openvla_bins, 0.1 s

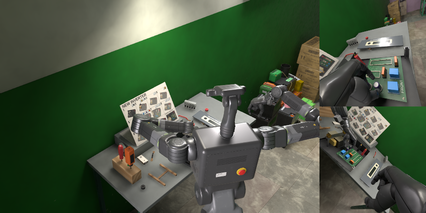R 592 47 1849, 1 82 58, -83 -31 46, 23, tips 15 21 124, 15 73 126, 7 43 74, -10 40 66, -21 40 59. L 248 219 1946, 25 79 56, -16 60 -78, 15, tips 15 -26 124, 15 -68 125, 7 -43 71, -10 -41 63, -22 -40 57. Base. Camera 1375, -1 -82 -57

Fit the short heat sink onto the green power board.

138 127 128 128 128 128 60 128 128 128 128 128 128 128 128 128 128 128 128 128 128 128 120 116 122 128 118 124 40 128 128 128 128 128 128 128 128 128 128 128 129 128 128 128 128 128 128
